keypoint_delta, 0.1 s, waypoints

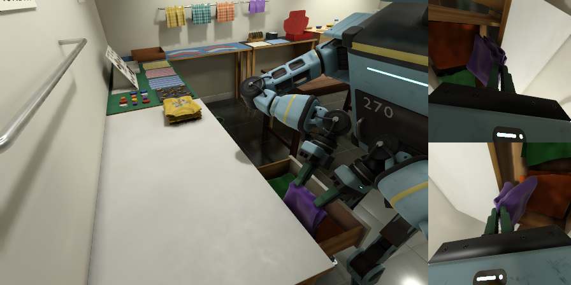R 240 500 493, -51 78 -37, 75 61 26, 7. L 271 499 411, -63 78 -2, -75 -61 -26, 7. Base. Camera 1349, -3 56 83, 100 5 0

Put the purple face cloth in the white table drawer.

R506525503480474493469474489 L506525503479474490468474486 B500500500
